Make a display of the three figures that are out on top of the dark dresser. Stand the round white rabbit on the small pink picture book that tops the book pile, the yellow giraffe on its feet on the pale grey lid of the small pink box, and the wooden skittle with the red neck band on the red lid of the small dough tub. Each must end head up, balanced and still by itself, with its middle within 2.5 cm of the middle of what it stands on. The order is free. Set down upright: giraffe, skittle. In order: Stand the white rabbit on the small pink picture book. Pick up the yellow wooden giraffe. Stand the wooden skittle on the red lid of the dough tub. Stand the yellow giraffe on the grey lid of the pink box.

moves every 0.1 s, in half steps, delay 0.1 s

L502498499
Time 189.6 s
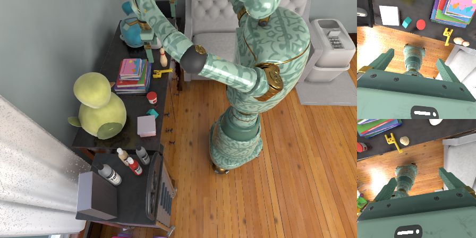C558 R479651526500600501507499600110e537620562 L457647432501600499506501600110e501611378

R494512511500498504500
R481534531499498513500
R471554548498496521500
R464566558500494524500 L501500502
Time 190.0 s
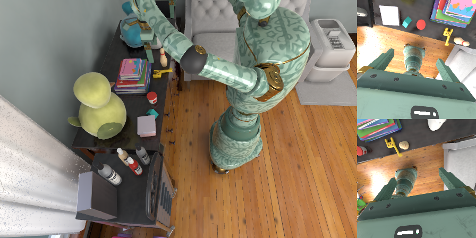C558 R476656531493600500506500600110e538624564 L458647432501600499506501600110e501611378

R462568561502496528500
R460568562502496528500
R460568562502494528500
R460568562500494530500
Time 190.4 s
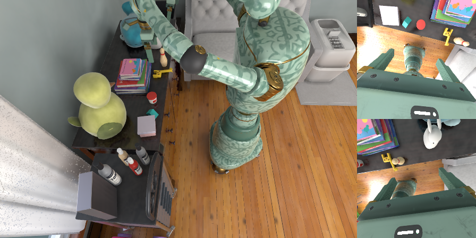C558 R469670542477597500502500600110e543639571 L457647432501600499506501600110e501611378

R460568562500494530500
R460568562500494529500
R460566557500496529500
R461564555500496529500
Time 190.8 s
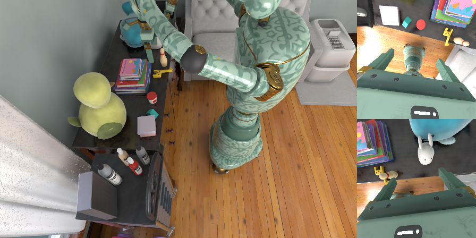C558 R459687557456590498497500600110e551648575 L457647432501600499506501600110e501611378

R465556549500496524500
R471546537500496520500
R481530522499498513500
hold
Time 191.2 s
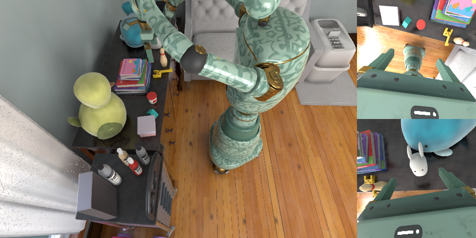C558 R451699567443582496494500600110e555653576 L457647432501600499506501600110e501611378

R500500500
hold
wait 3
R501498497
hold
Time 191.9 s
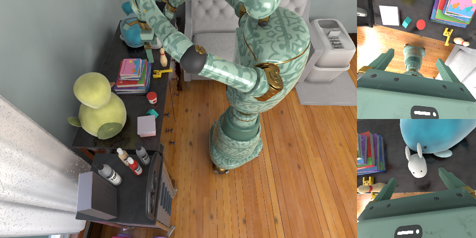C558 R451699567442581496494500600110e555654576 L457647432501600499506501600110e501611378

hold
R497502499
R484520498
R471540498
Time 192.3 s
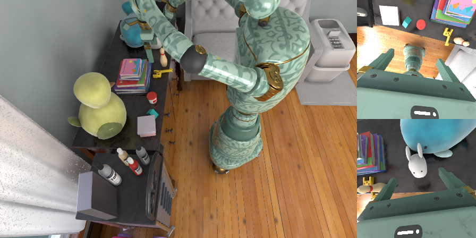C558 R451700567442581496494500600110e555654576 L457647432501600499506501600110e501611378

R460556498500502500500
R456560500
R458558499
R464548498e464518479
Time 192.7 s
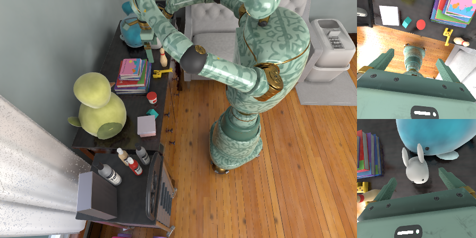C558 R443711567442581496494500600110e546659573 L457647432501600499506501600110e501611378

R475534498e473510484
R485520500
R492514501
R493508499
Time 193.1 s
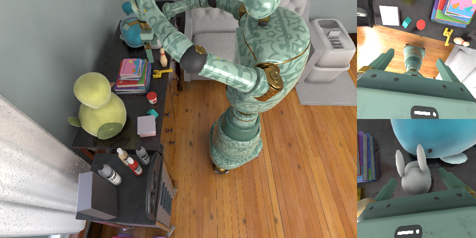C558 R437719566442581497495500600110e540662569 L457647432501600499506501600110e501611378

hold
hold
R503498501500500500460
R503500501500500500460
